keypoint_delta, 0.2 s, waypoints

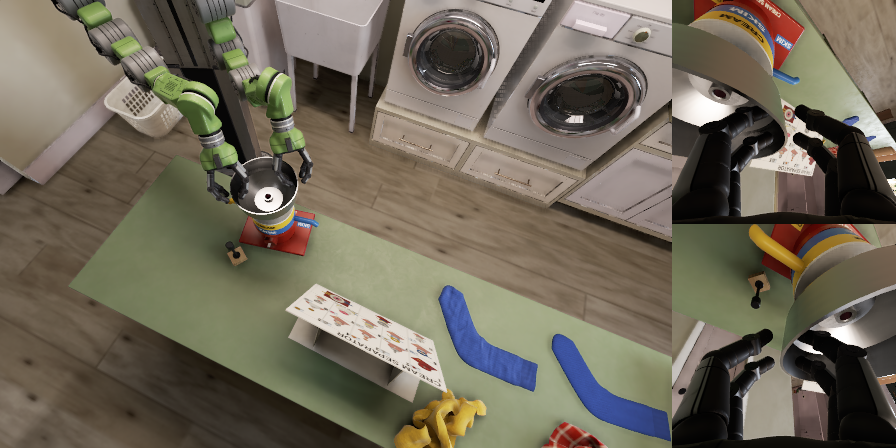R -265 790 466, 17 86 -47, 95 -2 31, 25, tips 19 -20 146, 18 21 146, -18 21 146, -18 -20 147. L -92 790 523, 17 87 -47, 95 -2 31, 26, tips 19 19 147, 18 -23 146, -18 -21 146, -18 19 146. Base. Camera 1080, 3 90 43, 100 -3 0

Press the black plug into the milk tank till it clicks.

R500500500496500499505500502t500498501i500501500m500502500r500498500 L500500500504500501495500498t500503500i500501500m500499501r500503500
